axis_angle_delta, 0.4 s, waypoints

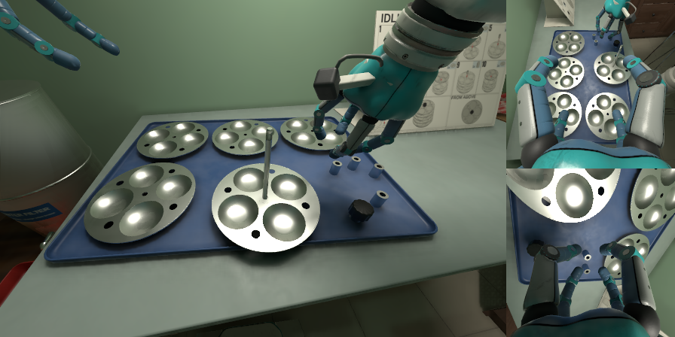R 375 -169 109, 31 8 -95, 83 -51 23, 40, tips 0 -27 123, 26 0 124, 0 27 123, -27 0 123. L 439 142 258, -1 -79 -62, -72 -43 55, 114, tips 0 64 123, 64 0 123, 0 -63 123, -63 0 123. Base. Head -6 42. Camera 159 -9 257, 74 -8 -67, -10 -99 0

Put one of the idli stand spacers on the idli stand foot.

right position: 1.5 -4.3 -3.9; rotation: -0.03 0.26 0.97 2.6; gripper: 4.0; index: 0.0 0.0 0.0; middle: 0.0 0.1 0.0; ring: 0.0 0.0 0.0
left position: 0.0 0.0 0.0; gripper: 11.5; index: 0.0 0.0 0.0; middle: 0.0 0.0 -0.1; ring: 0.0 0.0 0.0
base: 0.0 0.0 0.0
